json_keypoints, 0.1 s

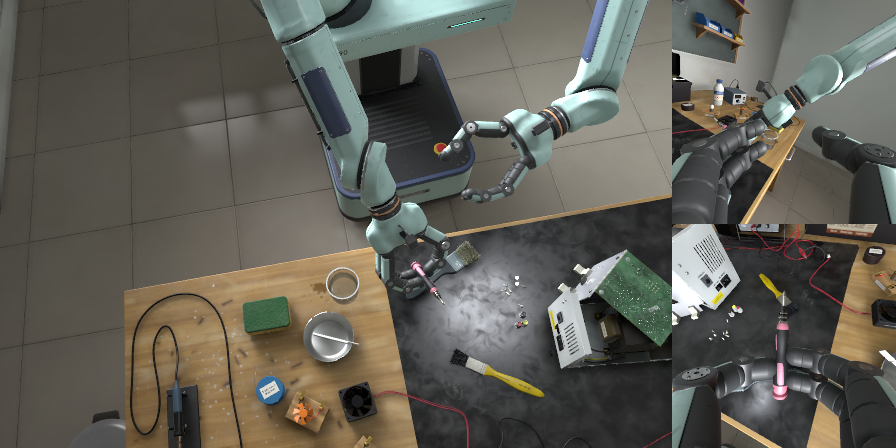R 776 -159 99, 55 26 -79, 25 -96 -14, 10, tips 0 -20 158, 15 12 160, -15 13 160. L 643 -47 227, 26 -96 -12, -89 -28 35, 60, tips 0 48 177, 15 -34 178, -15 -34 178. Camera 1094 -330 1180, -40 3 -91, 24 97 -7
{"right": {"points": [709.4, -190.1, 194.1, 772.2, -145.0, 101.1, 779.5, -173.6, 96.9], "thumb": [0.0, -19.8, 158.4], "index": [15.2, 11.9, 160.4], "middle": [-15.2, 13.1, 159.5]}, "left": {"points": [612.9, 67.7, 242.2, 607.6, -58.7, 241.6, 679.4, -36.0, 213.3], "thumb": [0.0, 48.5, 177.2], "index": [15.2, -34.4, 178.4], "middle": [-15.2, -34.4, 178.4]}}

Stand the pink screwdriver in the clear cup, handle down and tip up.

{"right": {"points": [698.0, -213.4, 195.4, 765.8, -168.5, 106.6, 772.1, -187.4, 104.1], "thumb": [0.0, -9.7, 153.1], "index": [15.2, 2.2, 155.0], "middle": [-15.2, 5.1, 155.6]}, "left": {"points": [620.4, 47.2, 236.0, 626.5, -77.1, 233.8, 683.7, -56.2, 207.7], "thumb": [0.0, 37.9, 177.2], "index": [15.2, -28.4, 178.4], "middle": [-15.2, -28.4, 178.4]}}
